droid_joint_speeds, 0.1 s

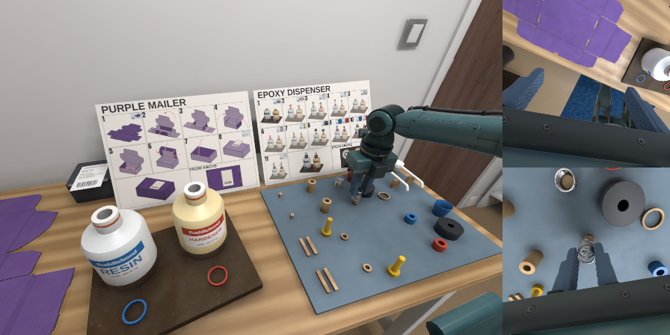R joints 103 71 -116 87 95 -76 24, 458 -461 66, 1 0 -100, -16 -99 0, 22. L joints -19 131 35 70 125 -111 15, 412 442 423, 0 0 -100, 16 -99 0, 110. Torso joints 346. Base. Head -19 36. Camera 112 -28 488, 76 -26 -59, -32 -95 0

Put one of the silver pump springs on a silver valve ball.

[0.45, -0.09, -0.05, 0.50, 0.09, -0.28, 0.37, 0.89, 0.00, 0.05, 0.02, -0.09, 0.02, -0.06, -0.04, 0.00, -0.026, 0.000, 0.000, 0.00, 0.00, 0.00]
